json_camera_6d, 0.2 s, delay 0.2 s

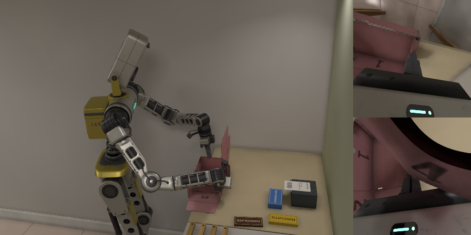R 221 334 1863, 22 36 91, 96 7 -26, 2. L 176 205 2060, 19 92 34, 25 -38 89, 0. Base. Camera 1897, -6 -92 -39
{"right": {"position": [0.221, 0.334, 1.863], "rotation": [0.161, -0.929, 0.333, 0.962, 0.073, -0.262], "gripper": 0.002}, "left": {"position": [0.176, 0.205, 2.060], "rotation": [-0.948, 0.087, 0.305, 0.251, -0.384, 0.889], "gripper": 0.000}, "base": [0.000, 0.000, 0.000]}

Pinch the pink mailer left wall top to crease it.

{"right": {"position": [0.220, 0.340, 1.865], "rotation": [0.164, -0.926, 0.340, 0.964, 0.077, -0.255], "gripper": 0.000}, "left": {"position": [0.176, 0.184, 2.068], "rotation": [-0.986, 0.164, -0.011, -0.050, -0.235, 0.971], "gripper": 0.000}, "base": [0.000, 0.000, 0.000]}
